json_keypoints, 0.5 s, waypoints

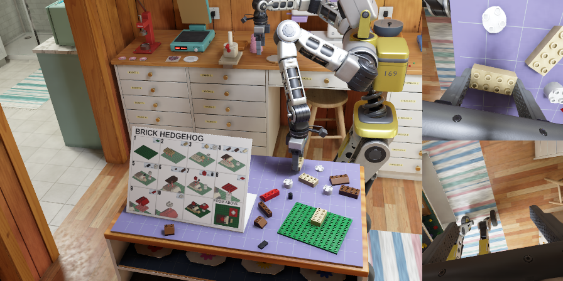R 488 -285 229, 0 0 -100, 0 -100 0, 110. L 248 370 41, 0 0 -100, 16 99 0, 63. Base. Camera 159 1707 1019, 25 -80 -55, -97 -25 -8
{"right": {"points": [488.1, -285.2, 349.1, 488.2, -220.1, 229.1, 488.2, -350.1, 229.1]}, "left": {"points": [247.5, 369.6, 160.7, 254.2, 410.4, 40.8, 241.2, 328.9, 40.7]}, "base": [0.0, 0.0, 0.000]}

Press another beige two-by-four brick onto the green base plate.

{"right": {"points": [488.3, -285.0, 349.0, 488.4, -219.9, 229.1, 488.3, -349.9, 229.0]}, "left": {"points": [204.4, 467.5, 195.4, 212.6, 502.8, 75.4, 197.2, 432.0, 75.5]}}
